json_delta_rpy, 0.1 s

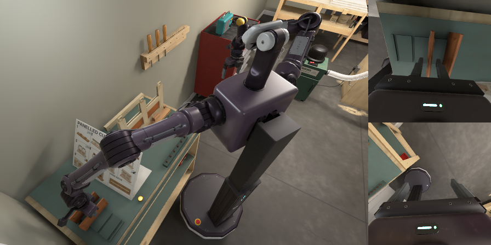R 430 -275 330, 0 0 -100, 0 -100 0, 110. L 109 734 101, 0 0 -100, 86 50 0, 33. Base. Camera -296 528 1050, 54 -35 -76, -50 -87 5

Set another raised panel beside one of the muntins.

{"left": {"position": {"x": -0.1, "y": -0.4, "z": -7.1}}}
